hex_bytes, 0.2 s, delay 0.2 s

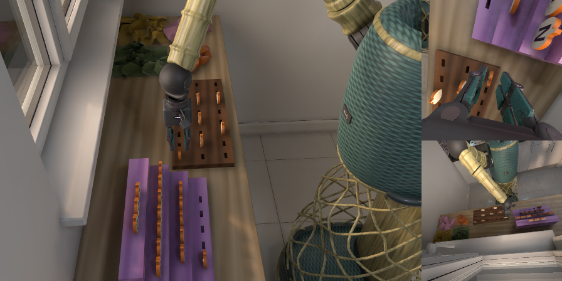R -88 907 948, 0 100 0, -100 0 -7, 30. Camera 1026, 1 69 72, 100 -1 0

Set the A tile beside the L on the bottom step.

7CE80583F800800800BA5
